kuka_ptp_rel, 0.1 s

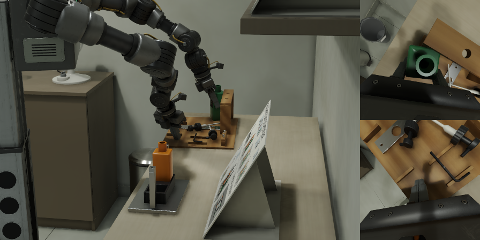R joints 64 -16 -115 63 -37 -27 -66, 471 181 23, 31 35 -89, 74 -67 -1, 0. L joints 77 40 -115 65 -36 -8 -59, 663 421 80, 40 3 -92, 5 -100 -1, 53. Torso joints 865. Camera 233 -1938 733, 11 95 -29, 99 -12 -1

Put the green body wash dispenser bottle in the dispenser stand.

R: GRIP(5.0)
L: PTP_REL {A1 0.07, A2 0.20, A3 -0.36, A4 -0.22, A5 0.63, A6 0.97, A7 -1.65}
L: GRIP(41.6)
